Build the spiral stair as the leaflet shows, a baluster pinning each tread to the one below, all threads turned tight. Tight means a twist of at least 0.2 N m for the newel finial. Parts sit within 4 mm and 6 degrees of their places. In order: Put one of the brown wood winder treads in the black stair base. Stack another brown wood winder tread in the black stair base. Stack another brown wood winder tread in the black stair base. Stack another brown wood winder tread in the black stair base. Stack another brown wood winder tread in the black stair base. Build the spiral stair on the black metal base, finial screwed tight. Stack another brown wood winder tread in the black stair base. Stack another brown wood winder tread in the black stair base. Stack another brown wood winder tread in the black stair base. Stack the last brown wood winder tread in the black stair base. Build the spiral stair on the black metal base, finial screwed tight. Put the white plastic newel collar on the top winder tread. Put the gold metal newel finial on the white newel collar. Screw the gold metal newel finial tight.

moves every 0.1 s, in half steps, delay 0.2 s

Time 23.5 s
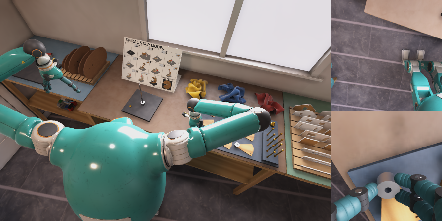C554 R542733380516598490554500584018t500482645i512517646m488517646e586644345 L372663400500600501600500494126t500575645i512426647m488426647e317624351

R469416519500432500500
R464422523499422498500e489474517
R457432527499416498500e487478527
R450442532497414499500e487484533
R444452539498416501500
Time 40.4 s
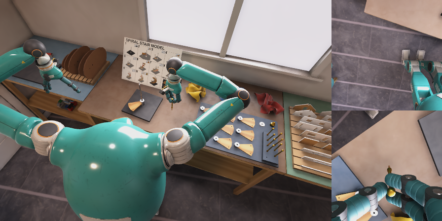C554 R504685401500600500434501575000t500493645i512506645m488506646e573643369 L372663400500600501600500494126t500575645i512426647m488426647e317624351

R377486554501512502500
R377486554501512502500
R379486553501514502500e386466549
R379488553501514502500e383462537
R385496551503512501500e384482528
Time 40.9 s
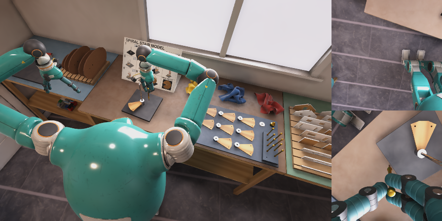C554 R471681416501600499444501583000t500493645i512506645m488506646e543638393 L372663400500600501600500494126t500575645i512426647m488426647e317624351

R392514548501512502500e388504522
R410542544501512504500e406520513
R428570535501510502500e428536509
R459584520e462544506
R487590510501502502500
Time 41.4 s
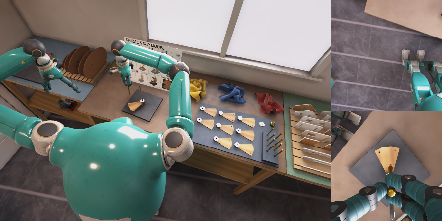C554 R442686429501600499454501589000t500493644i512506645m488506646e512635400 L372663400500600501600500494126t500575645i512426647m488426647e317624351

R500572504
R501552502
R500536500
R502526499
R500516500
